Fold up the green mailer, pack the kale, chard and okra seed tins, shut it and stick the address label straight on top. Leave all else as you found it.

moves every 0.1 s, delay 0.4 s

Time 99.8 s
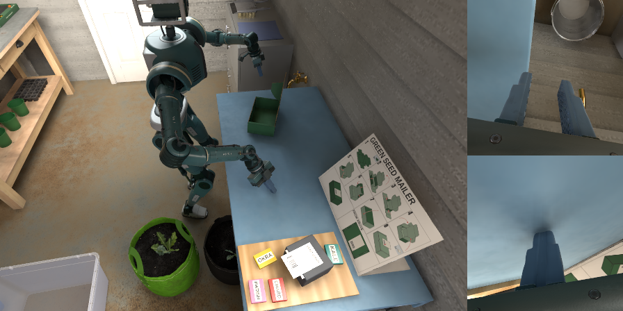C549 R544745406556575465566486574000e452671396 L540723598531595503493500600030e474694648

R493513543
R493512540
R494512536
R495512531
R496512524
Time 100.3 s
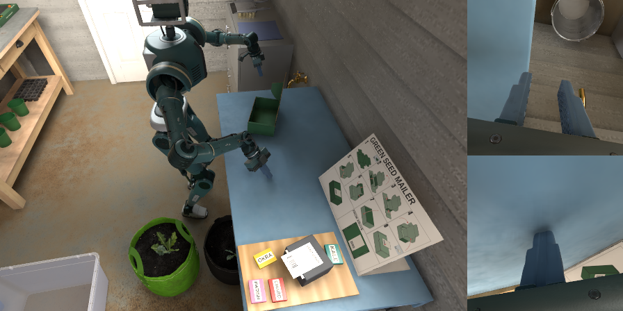C549 R541745425556575465566486574000e458675399 L540723598531595503493500600030e474694648

hold
hold
hold
R496491508
R496473500
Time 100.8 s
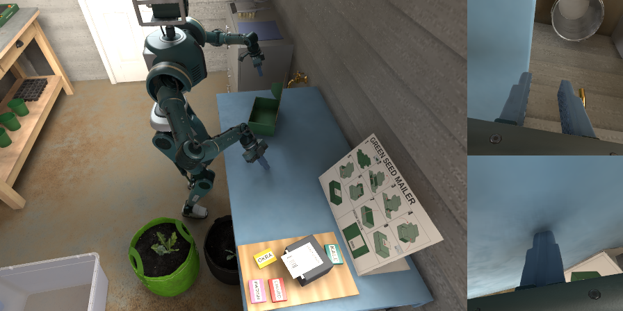C549 R540745436556575465566486574000e463679401 L540723598531595503493500600030e474694648

R502466472
R504477453502499501500
R508486439502499502500
R510491432502499502500
R510492429502499501500
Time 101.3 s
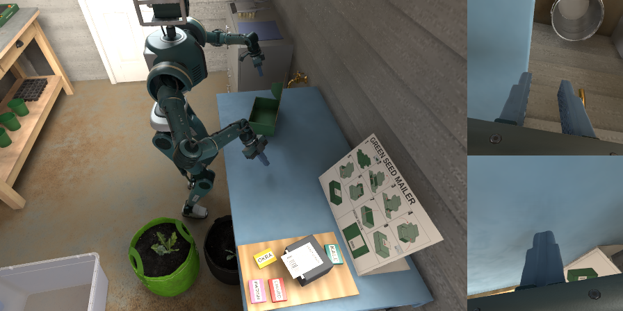C549 R539737436555578469564484575000e461676400 L540723599531595502493500600030e474694648

R509493428502499500500
R509493428502499500500
R509494430501499501500
R509497436
R509502442
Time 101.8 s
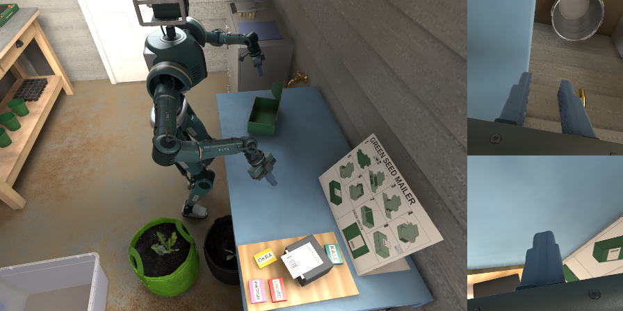C549 R543730400554580473564483575000e445666395 L540723598531595502493500600030e474694648

R508507448500500500500e521505502
R507510455
R505506473
R501505492
hold
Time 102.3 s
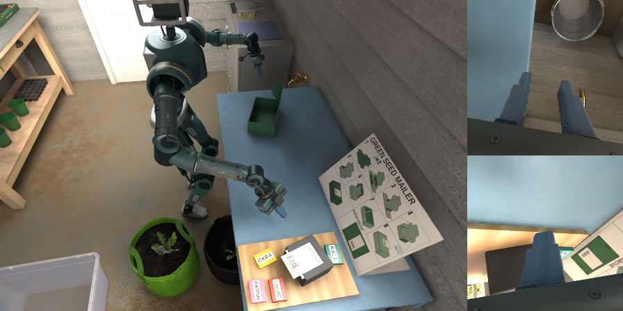C549 R547728367554581475563481575000e446666395 L540723598531595503493500600030e474694648

hold
hold
hold
hold
R499501500
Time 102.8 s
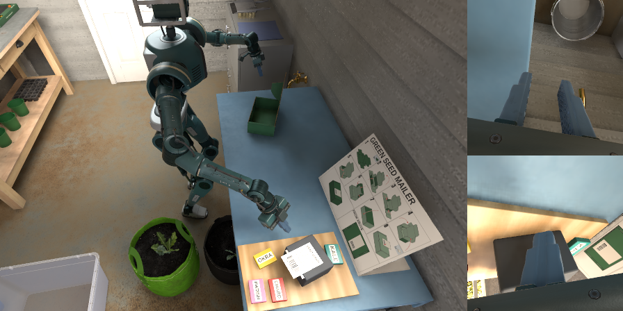C549 R549731354554580475563481575000e453668396 L540723598531595503493500600030e474695648

hold
R499500500
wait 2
R503508491499500500500
R505515482498501499500
R506518480497502499500
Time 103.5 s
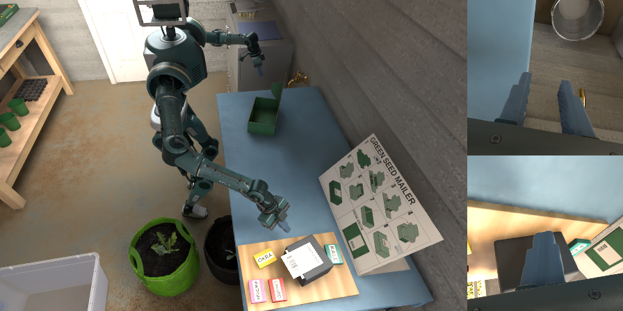C549 R549731354554581475563482575000e453668396 L540723598531595503493500600030e474695648

R505517482497502499500
R503516489
R501516496
R500516499
R500518500500500500500
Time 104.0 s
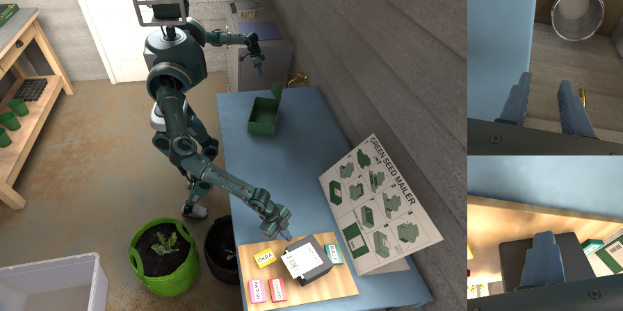C549 R551736348554580472564483575000e458671398 L540723598531595503493500600030e474695648

R500520500
hold
hold
R500520503
R499521506
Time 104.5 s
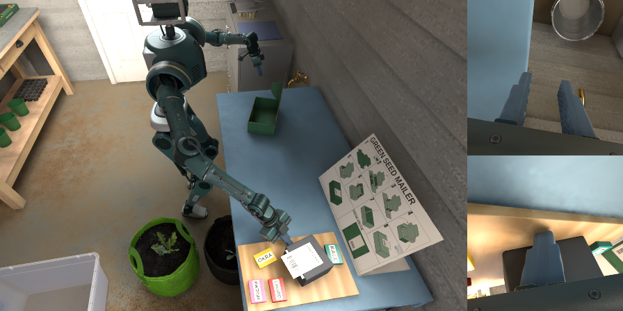C549 R551741345556577469564483574000e461675400 L540723599531595502493500600030e474695648

R498521511
R498521516
R497521521
R496521525
R496521525
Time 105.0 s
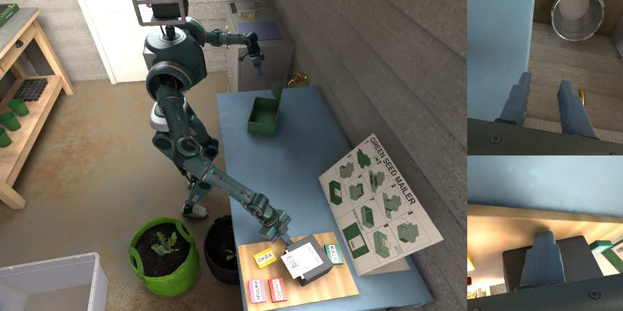C549 R551741345557576468565483574000e460675399 L540723599531595502493500600030e474695648

R498522522
hold
hold
hold
hold
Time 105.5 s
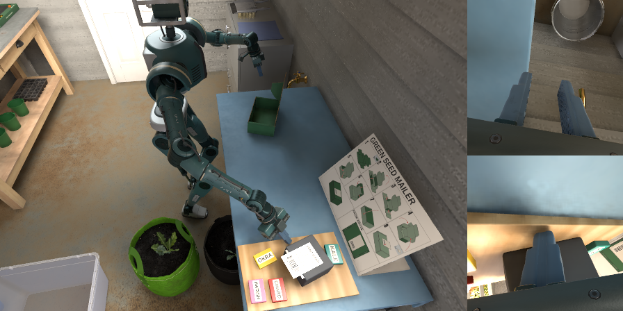C549 R551741347557574465565485574000e457673398 L540723598531595502493500600030e474695648

R499526518
R499529519
R499530521
R498530524
R497530527
R497530529
hold
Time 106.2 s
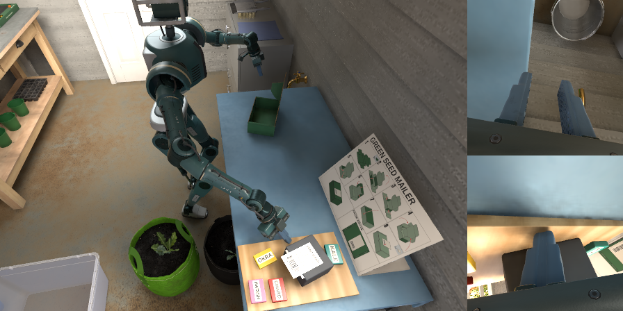C549 R551741348558574465565484574000e457673398 L540723599531595502493500600030e474695648

hold
R497530527
hold
hold
R498530524
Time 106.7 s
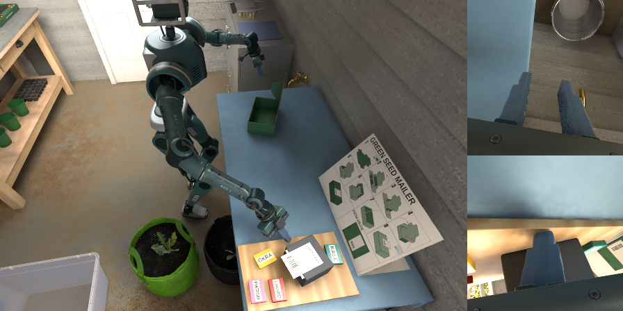C549 R551741349558573463565485574000e456672397 L540723599531595502493500600030e474695648

R498529522
R498522517506498505500
R499513511504499503500
R499505505502500502500
R500495502500501501514
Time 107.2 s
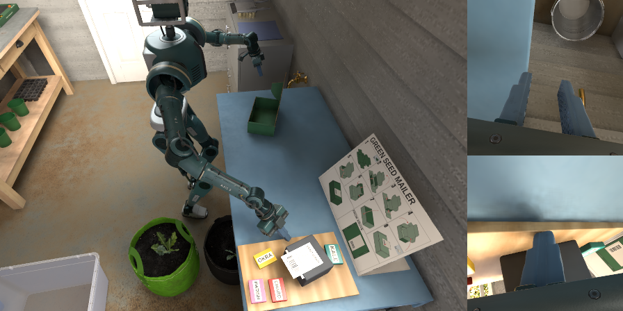C549 R550741350558573464565485574000e455672397 L540723599531595502493500600030e474695648

R500483508496504502500e494488498
R499471515492507502500e494485496
R500468519490507503512
R503472516484500509500
R508477513478491515508
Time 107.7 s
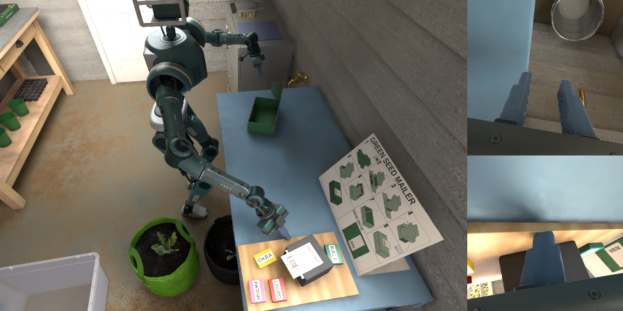C549 R551740351558573463566486574003e454672397 L540723599531595503493500600030e474695648

R513486508474481522500
R516494502471473528506
R517497500471471531500
R516498500472472532507
R517497501472472533500
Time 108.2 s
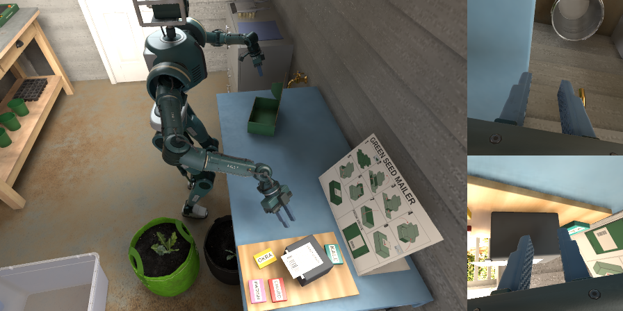C549 R552725359548567443566515573031e454667396 L540723598531595503493500600030e474695648

R517497501472472534506
R516497500472473535500e521497509
R516497500473474535507e522495510
R517496501473475536500e524495512
R517497501473476538506
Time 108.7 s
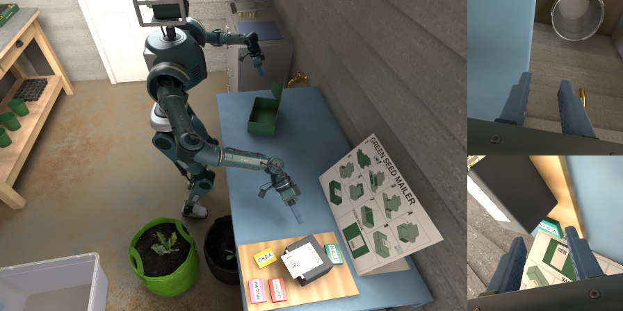C549 R561722360544560433498576565044e465668400 L540723598531595503493500600030e474695648

R516497501474477539500
R516497501474477539507
R516497501475478539500
R515497500477480537500
R509498500486488523500
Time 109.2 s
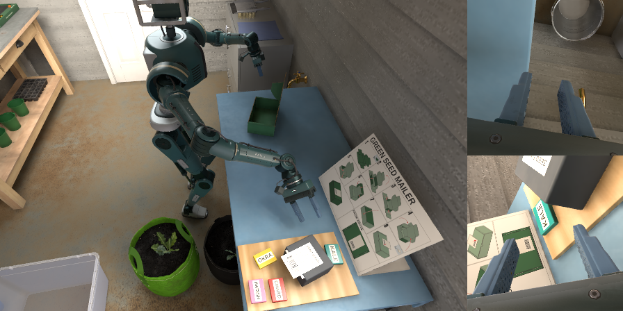C549 R570720360540551424426566505063e478666406 L540723598531595503493500600030e474694648

R503499500495496508500
hold
hold
hold
hold
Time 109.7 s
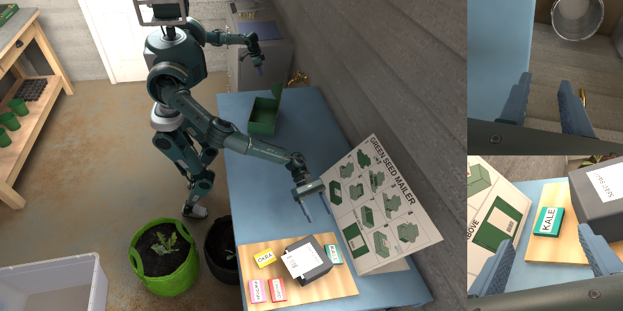C549 R578718360538544418409503460070e488666414 L540723598531595503493500600030e474694648

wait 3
R499502500 L500503500
R499509500e501506501 L500509500e500509500
R500517500e501515501 L500517500e500517500
R501521500e501521501 L500521500e500521500
R500520499e500521500 L500520500e500520500
R500515500e500516500 L500514500e501516500
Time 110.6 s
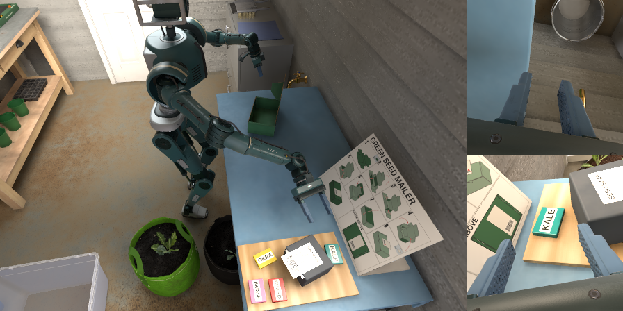C549 R578719360538543418409500458070e488666414 L540724598531595503493500600030e474695648

L500506500e501508500
R500501500
hold
hold
hold
